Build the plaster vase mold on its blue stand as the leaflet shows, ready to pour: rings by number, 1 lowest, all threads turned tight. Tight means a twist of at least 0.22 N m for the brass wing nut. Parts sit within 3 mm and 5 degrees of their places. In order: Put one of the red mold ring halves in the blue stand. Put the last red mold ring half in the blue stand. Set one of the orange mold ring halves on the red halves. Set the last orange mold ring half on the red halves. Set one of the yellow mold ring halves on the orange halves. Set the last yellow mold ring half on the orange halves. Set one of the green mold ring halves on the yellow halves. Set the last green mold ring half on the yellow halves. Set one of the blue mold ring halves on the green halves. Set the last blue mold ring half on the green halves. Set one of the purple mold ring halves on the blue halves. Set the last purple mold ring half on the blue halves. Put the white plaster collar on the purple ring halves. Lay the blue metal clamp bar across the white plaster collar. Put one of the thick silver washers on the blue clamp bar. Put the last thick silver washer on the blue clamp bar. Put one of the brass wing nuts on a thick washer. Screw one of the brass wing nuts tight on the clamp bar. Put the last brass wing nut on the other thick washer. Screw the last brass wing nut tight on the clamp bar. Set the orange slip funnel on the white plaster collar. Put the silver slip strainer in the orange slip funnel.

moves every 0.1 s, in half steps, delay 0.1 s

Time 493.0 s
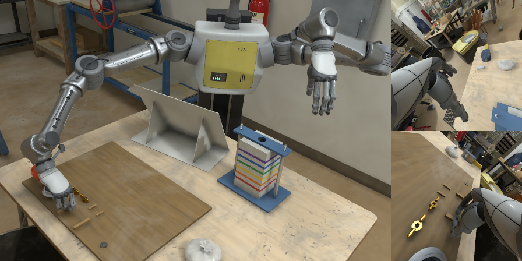C532 R400734490500600500574500433009t517534622i519568623m507549568r489546560e408644576 L596626502500600500497500600104t509510633i525388635m506387635r489387631e668613566

Rt499492500i499508500m500498508r500499506
R503494504m500500507r500499506
Rm500500505r500499505
Rr500499504
Rm500500502
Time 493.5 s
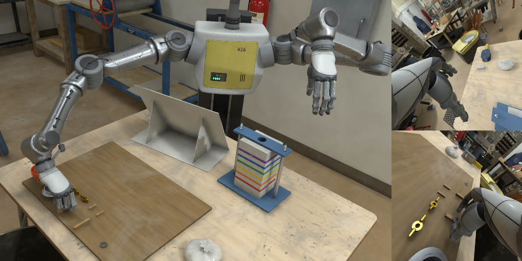C532 R400734490500600500574500433020t515525622i518576624m507547579r489544570e408644576 L596626502500600500497500600104t509510633i525388635m506387635r489387631e668613566

hold
hold
R503474504
R503456504
R501462503
R503484504
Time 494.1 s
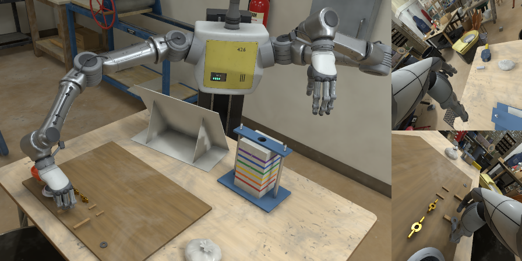C532 R401729490500600500574500433020t515525622i518577624m507547580r489544571e406640578 L596626502500600500497500600104t509510633i525388635m506387635r489387631e668613566

hold
hold
hold
Rt499497503i500505504m500500504
Rt497488510i501516511m499502522
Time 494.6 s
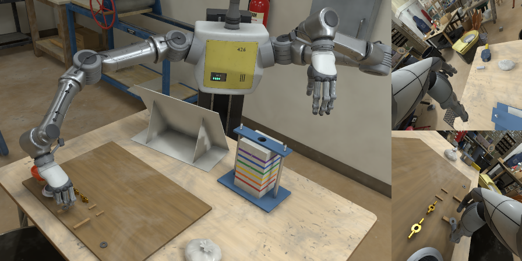C532 R400728490500600500574500433021t515525622i518577624m507547580r489544571e406640578 L596626502500600500497500600104t509510633i525388635m506387635r489387631e668613566

Rt495475511i504527511m498524544
Rt495472507i507525506m499558547
Rt496478501i506518501m501560530
Ri504508500m502535509
Rm501516500
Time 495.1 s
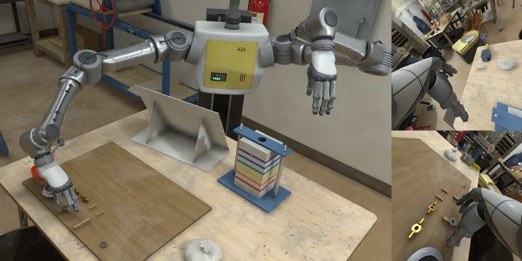C532 R400728490500600500574500433099t509493634i524611635m506604636r489544571e406640578 L596626502500600500497500600104t509510633i525388635m506387635r489387631e668613566

Ri501501500
Rt500502501i500497501m500498500
R501494498t501506501i500493501m500491500
R500492496t501509501i500490501m500488500
Rt501509500i500490500m500489500
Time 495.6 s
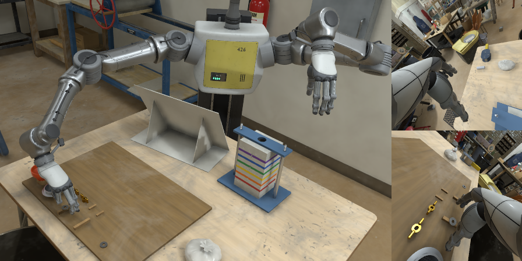C532 R400728489500600500574500433096t509494634i525606636m506605636r489544571e407640577 L596626502500600500497500600104t509510633i525388635m506387635r489387631e668613566

Ri500490500m500490500
Ri500491500m500490500
Rt501502499i500491500m500490500
Rt501506500i500491500m500489500
Rt501509500i500491500m500489500
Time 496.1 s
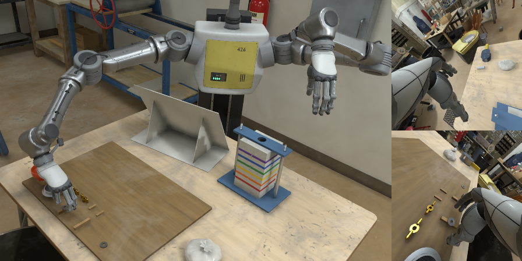C532 R400728489500600500574500433070t511503634i525591636m506588636r489544571e407640577 L596626502500600500497500600104t509510633i525388635m506387635r489387631e668613566

Rt502510500i500490500m500489500
Rt502510500i500490500m500495500
Rt502510500i500494499m500496500
Rt502511500i500496499
Rt500501500i500497500
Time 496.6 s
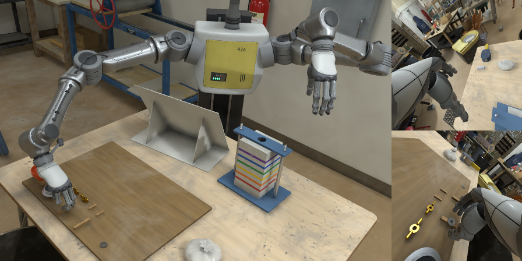C532 R400728489500600500574500433042t513518634i525577635m506576636r489544571e407640577 L596626502500600500497500600104t509510633i525388635m506387635r489387631e668613566

Rt500505499i500495499m500496498r500500499
Rt500501500i501500500m501500500r500499500
R502508501t501505500i500501500m500501500e511510485
R501520498i500500501m500501500e517522477
R501526498t501509498i499495499m500496498r500501498e519526478
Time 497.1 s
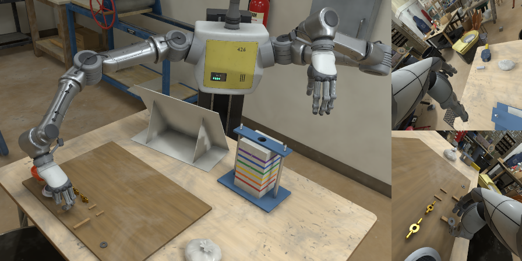C532 R400729489500600500574500433034t514524634i526575635m507575635r489543571e408642576 L596626502500600500497500600104t509510633i525388635m506387635r489387631e668613566

R502524501t500501500i500501500m500501500r500501500
R501512503i500502500m500502501
hold
hold
Rt500501500i500499500m500499500
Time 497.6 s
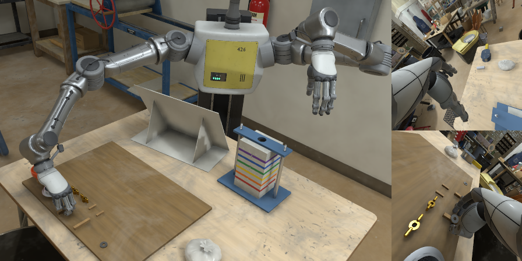C532 R400734489500600500574500433032t515526634i525575635m507575635r489544571e409644574 L596626502500600500497500600104t509510633i525388635m506387635r489387631e668613566

Rt501504500i500496500m500495500
Ri500495500
Rt501504500i500495500m500495500
Rt501503500i500495500m500495500
Rt500503500i500495500m500495500
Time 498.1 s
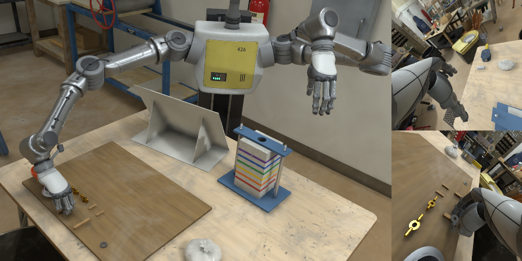C532 R400734489500600500574500433021t515531634i525568635m507569635r489544571e409644574 L596626502500600500497500600104t509510633i525388635m506387635r489387631e668613566

Rt500503500i500495500m500495500
Rt500499500i500499500m500495500
Ri500501500m500498500
Rt500505499i500497499m500499499
Rt501510498i500495499m500499499r500500497
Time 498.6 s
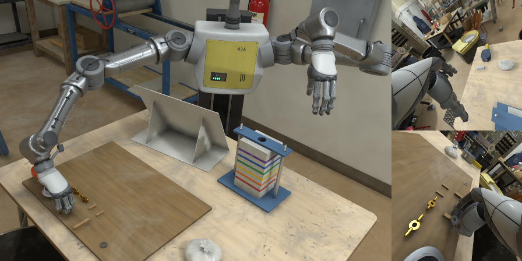C532 R400733489500600500574500433018t515531634i526566636m507564636r489544571e409644574 L596626502500600500497500600104t509510633i525388635m506387635r489387631e668613566

Rt501506499i500497499m500500499
Rt500505499i499497499m500498499r500500497
Rt500506499i499496499r500500497
Rm500497499r500500497
Rt501507498i499495499m500497499r500500497
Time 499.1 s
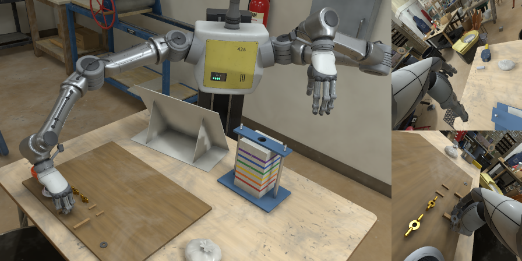C532 R400733489500600500574500433016t516533634i526566636m507564635r489544566e409644574 L596626502500600500497500600104t509510633i525388635m506387635r489387631e668613566

Rt501508498r500501497
R505494503t501508498i499495498r500501497
R515470505500502500500t501508498m500497499
R530442507500504500500t501508498r500501498
R564434510499508502500t501509498i499494499m500496499
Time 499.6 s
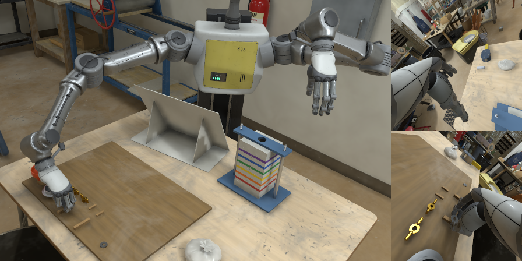C532 R402728489500600500573500432016t516533634i526565635m507564635r489545562e406639578 L596626502500600500497500600104t509510633i525388635m506387635r489387631e668613566

R600442519500512500500t501510498r500501498e479420534
R622452523500516500500t501510497i499494498m500496498e488420525
R622458523501520498500t501510498e500422513
R610464519499518497500t501510497e512426497
R593472518499516497500e522432486
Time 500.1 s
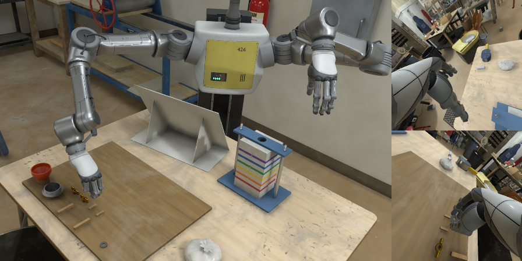C532 R430716493499600500563500422015t516533634i526565635m507564635r489546560e404617584 L596626502500600500497500600104t509510633i525388635m506387635r489387631e667613566

R583474515500516500500e530432479
R573476515500516500500e524452483
R567478517501514498500e502492501
R562484518501512498500
R558484514499512497500
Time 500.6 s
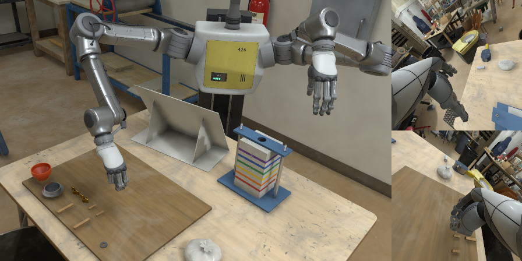C532 R449710497499600501552501415015t516533634i526565635m507564635r489546560e406609584 L596626502500600500497500600104t509510633i525388635m506387635r489387631e667613566

R573478515498518499500
R598470518500524500500
R617462520498528499500
R623460521498530499500e527518453
R625460522498530499500e541508437
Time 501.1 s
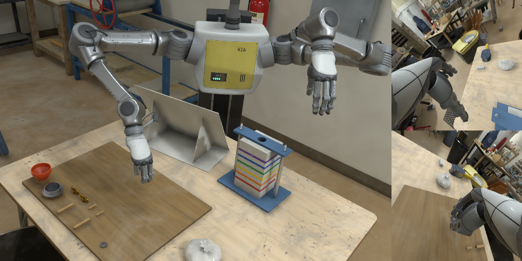C532 R475703501499600500533500406015t516533634i526565635m507564635r489546560e406617581 L596626502500600500497500600104t509510633i525388635m506387635r489387631e667613566

R625462522501530498500
R623462521501532498500
R623462521500532500500
R623460521500530500500e598490410
R624460524502530501500e611480411
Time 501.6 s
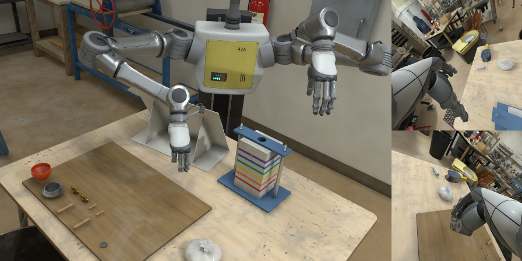C532 R507693506501600500505500400015t516533634i526565635m507564635r489546560e424617560 L596626502500600500497500600104t509510633i525388635m506387635r489387631e667613566

R624460524501530503500e624482415
R622462523501528503500e633480426
R622462523500528500500e638478437
R622462523500528500500e644476449
R622462523500526500500e650464463
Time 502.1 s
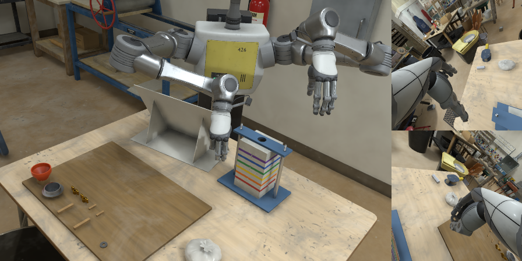C532 R539683511501600500478500402015t516533634i526565635m507564635r489546560e457611542 L596626502500600500497500600104t509510633i525388635m506387635r489387631e667613566

R622462523502524501500e648460477
R620460522500522500500
R620460522500522500500
R620462522500520500500
R619464524499516502500
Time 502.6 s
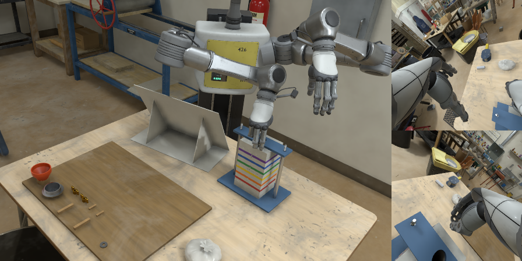C532 R571674516500600501458501409015t516533634i526565635m507564635r489546560e495604540 L597626502500600500497500600104t509510633i525388635m506387635r489387631e667613566

R601480521498512499500e615498519
R573504515498508499500e584498520
R539512507e551500513
R514508504e523500507
R499500502
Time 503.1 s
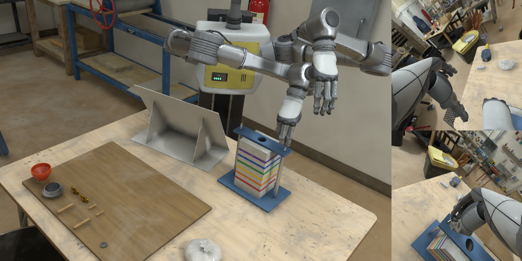C532 R589673519499600500452500412015t516533634i526565635m507564635r489546560e514603544 L597626502500600500497500600104t509510633i525388635m506387635r489387631e667613566

hold
hold
hold
hold
R495500502
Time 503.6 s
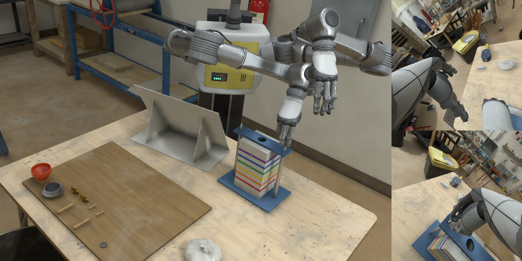C532 R589673519500600500453500412015t516533634i526565635m507564635r489546560e514603544 L597626502500600500497500600104t509510633i525388635m506387635r489387631e667613566

hold
hold
hold
hold
R497504501
R497510501
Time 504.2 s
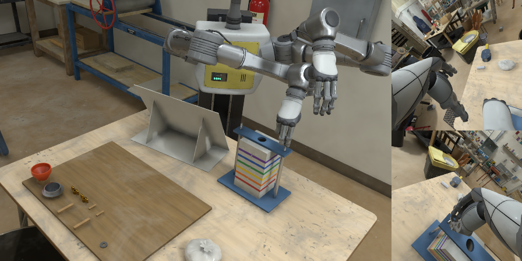C532 R588674519500600500453500412015t516533634i526565635m507564635r489546560e513603544 L597626502500600500497500600104t509510633i525388635m506387635r489387631e667613566

R497512501
R497508501
R496506503
R498506504
hold
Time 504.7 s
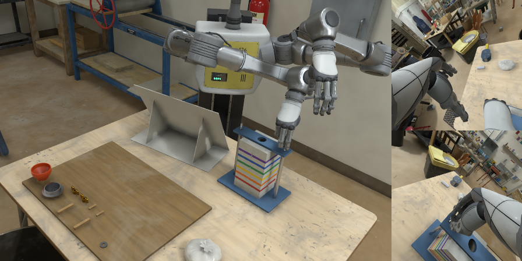C532 R588677519500600500453500412015t516533634i526565635m507564635r489546560e513605543 L596626502500600500497500600104t509510633i525388635m506387635r489387631e667613566

Ri498493498m500497499
hold
hold
R497504501
R497510501
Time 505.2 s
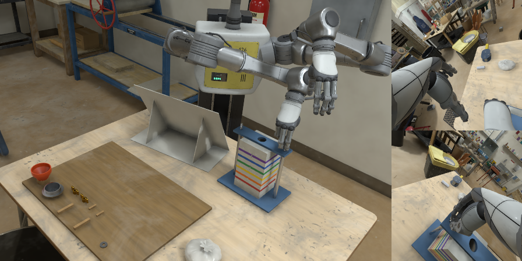C532 R588677519500600500453500412015t516533634i526565636m507564635r489546560e514605543 L596626502500600500497500600104t509510633i525388635m506387635r489387631e667613566

R496514503
R498512504
R498508504
hold
hold
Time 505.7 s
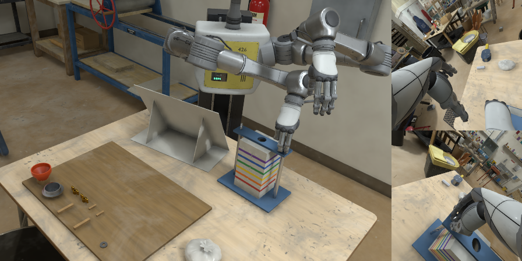C532 R588680519500600500453500412015t516533634i526565635m507564635r489546560e514607543 L596626502500600500497500600104t509510633i525388635m506387635r489387631e667613566

R497498501t501505499i499497499m500498499
Rt500499500i500499500m500499500
Ri500501500m500501500
Ri500501500
Rt500500499i500502500m500502500
Rt500499500m500502500
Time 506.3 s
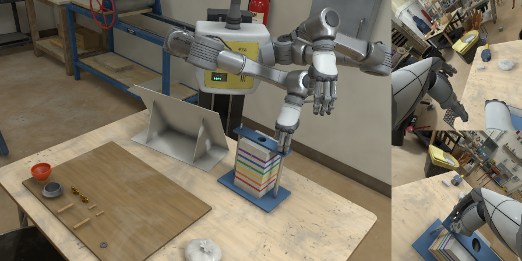C532 R588680519500600500453500412019t515531634i526567636m507565635r489546560e514607543 L597626502500600500497500600104t509510633i525388635m506387635r489387631e667613566

Rt499495500i500506500m500506500r500500501
Rt499494500i500510500m500509500r500498505
Rt499496500i500510500m500507500r500499506
R496494503t500499500i500507499r500499506
R499490502t500501500r500499506
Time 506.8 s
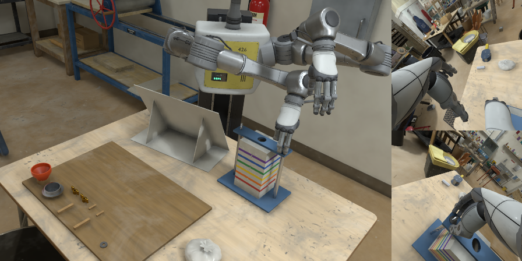C532 R588680519500600500453500412034t514526634i526577635m507574635r489545565e514607543 L596626502500600500497500600104t509510633i525388635m506387635r489387631e667613566

Ri500499500
Ri500497501r500499503
R496498503i500496501
hold
Ri500499500
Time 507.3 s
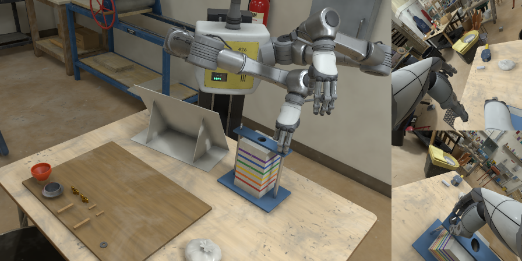C532 R588679519500600500453500412032t515527634i526575636m507575635r489543571e514606543 L597626502500600500497500600104t509510633i525388635m506387635r489387631e667613566

Rt499496501i499505501m499496498
Rt497485502i497518502m498482485
Rt496475501i496526501m499474467
Rt496471499i495529498m501478457
Rt497478497i494520496m501493467
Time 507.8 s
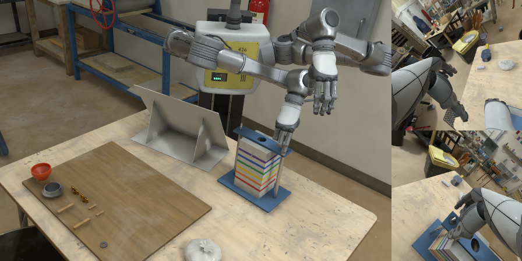C532 R588679519500600500453500412057t510502636i521602637m506548601r489543571e514606543 L597626502500600500497500600104t509510633i525388635m506387635r489387631e667613566

Ri495510497m501498483
Rm500499493
Rm500500495
R497494501t500503500i499500500m500501496
R488470497t501507501i500497500
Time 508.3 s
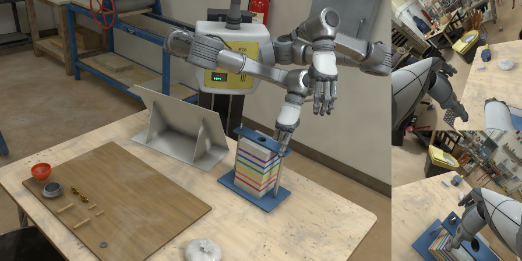C532 R588679519500600500453500412070t509491633i516608635m506547581r489543571e514606543 L597626502500600500497500600104t509510633i525388635m506387635r489387631e667613566

R471448491t502509501i500493500
R434468475500498500500t502510501i500491500
R400502459t502510500i500491500e407498482
R385528449500496500500t502510497i500490497e394512481
R385538449500496500500t502509494i500490493e394520485
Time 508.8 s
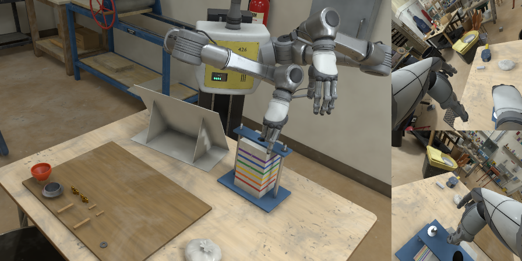C532 R570675510500600500454500411047t512507634i516594635m507547580r489543571e495603540 L596626502500600500497500600104t509510633i525388635m506387635r489387631e667613566

R386540450500494500500t502509491i500490490e396526490
R387540453500494500500t502509491i500491491e397526498
R387540453500494500500t502510494i500491495e396526504
R385540452500494500500t502509497i500496498e403526509
R385540452500494500500i500497500e405528514
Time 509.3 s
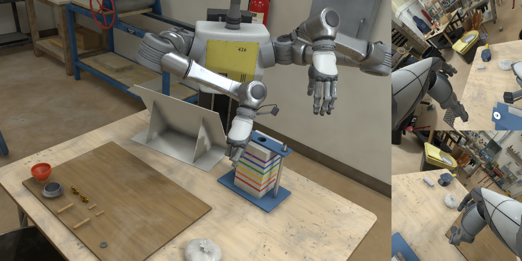C532 R541686497500600500460500409025t515523622i517579624m507547580r489543571e467609540 L596626502500600500497500600104t509510633i525388635m506387635r489387631e668613566

R386540450500494500500t499497503i500498499e409528519
R388540451498494499500i501495499m500500498r500500499e412532522
R387540453498494499500t499495499i500498500m500499500r500500501e416526527
R387540453498494499500t500501497r500500501
R386538450500494500500m500500501
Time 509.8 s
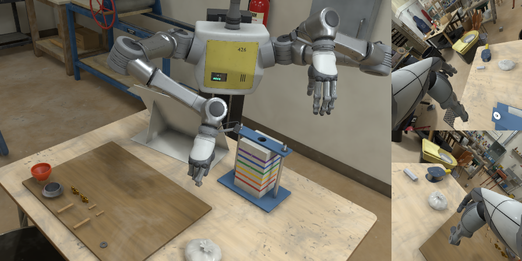C532 R511697484500600500465500406025t515520623i517576623m507547580r489543571e444615547 L596626502500600500497500600104t509510633i525388635m506387635r489387631e668613566

R386538450500494500500t501504499
R388540451498494499500t500502500i500498500e444526529
R388540451498494499500t500504500i501495499m500500498r500500498e455524525
R388538451498494499500t500502500i500501500m500500499r500500499e464528520
R390538452498494499500t500502500i500502500m500500501e469528518
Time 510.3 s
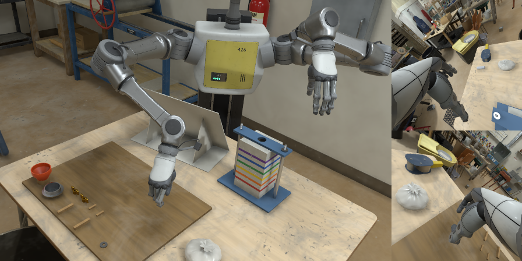C532 R481708471500600501471501404020t515525622i518573623m507547579r489543570e430622554 L596626502500600500497500600104t509510633i525388635m506387635r489387631e668613566

R388540451498494499500m500500501r500500501e479530512
R389540449498494499500e485534508
R389540449e495534502
R393544451496496498500e505538494
R402548455
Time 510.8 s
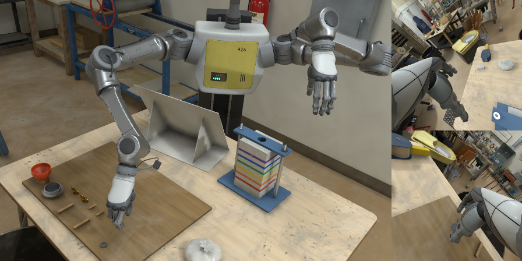C532 R452720457500600501476501403020t516525622i517576623m507547580r489543571e427629556 L596626502500600500497500600104t509510633i525388635m506387635r489387631e668613566

R431554469497498501500
R462554482
R488534492
R501510498
hold
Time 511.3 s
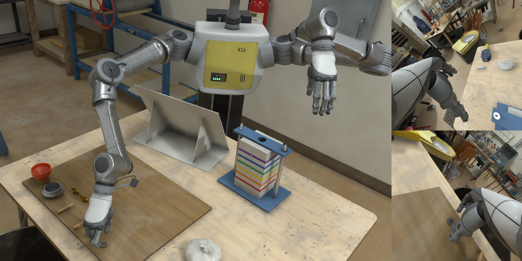C532 R441731453500600501477501403020t516525622i517576623m507547580r489543571e429638555 L596626502500600500497500600104t509510633i525388635m506387635r489387631e667613566

hold
hold
hold
R504498502
hold
R504496502
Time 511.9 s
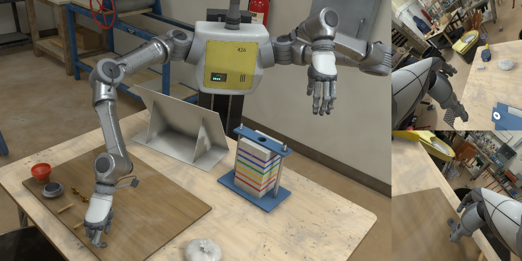C532 R442731452500600500477500403020t516525622i517576623m507547580r489543571e429638555 L596626502500600500497500600104t509510633i525388635m506387635r489387631e667613566

hold
hold
hold
R501514503
R500530504
R500534504
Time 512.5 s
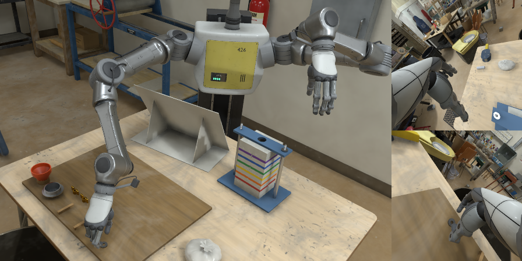C532 R442733452500600501477500403020t516525622i517576623m507547580r489543571e430640554 L596626502500600500497500600104t509510633i525388635m506387635r489387631e667613566

R501528503
R501514503
hold
hold
Rt500501500i500499500
